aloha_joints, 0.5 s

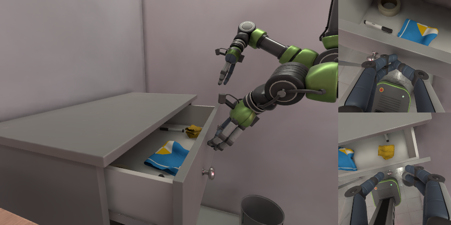R joints 24 -8 129 46 -107 87, 438 -281 272, 34 -5 -94, -15 -99 0, 45, tips 0 -32 145, 12 31 147, -12 31 147. L joints -25 -25 110 22 -37 102, 425 91 118, 59 14 -79, 22 -98 0, 0, tips 0 1 143, 12 -2 145, -12 -2 145. Torso joints 741. Base. Camera 384 573 328, 34 -91 -24, -94 -35 -2
[-0.433, -0.430, 1.928, 0.386, -0.637, 1.773, 0.00, 0.000, 0.001, 0.143, 0.012, -0.002, 0.145, -0.012, -0.002, 0.145, 0.410, -0.144, 2.259, 0.804, -1.875, 1.526, 0.36, 0.000, -0.032, 0.145, 0.012, 0.031, 0.147, -0.012, 0.031, 0.147, 0.741, 0.000, 0.000, 0.000]

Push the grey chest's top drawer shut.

[-0.346, -0.213, 1.664, 0.529, -0.460, 1.449, 0.00, 0.000, 0.005, 0.144, 0.012, -0.003, 0.146, -0.012, -0.004, 0.146, 0.410, -0.144, 2.258, 0.803, -1.875, 1.526, 0.36, 0.000, -0.032, 0.145, 0.012, 0.031, 0.147, -0.012, 0.030, 0.147, 0.741, 0.000, 0.000, 0.000]
